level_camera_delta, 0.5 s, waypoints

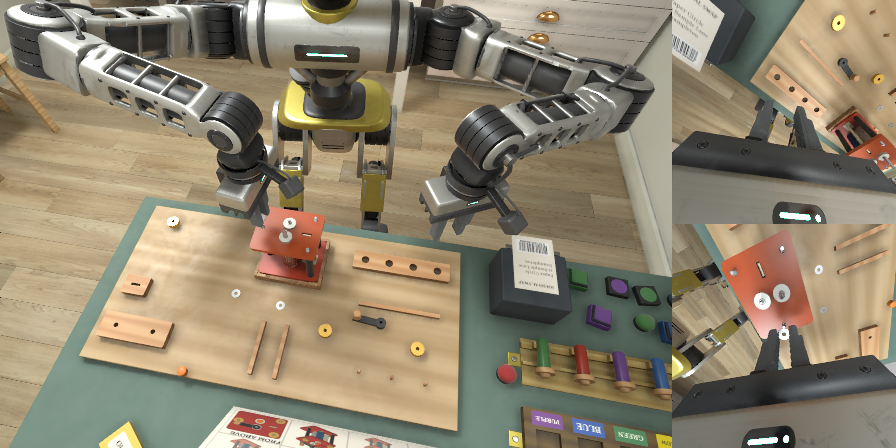R -132 568 381, 0 100 0, -32 0 -95, 15. L 182 558 344, 0 100 0, -96 0 -28, 30. Base. Camera 742, 0 84 54, 100 0 0

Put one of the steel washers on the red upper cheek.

R500518500500500500491 L500500500 B500500500
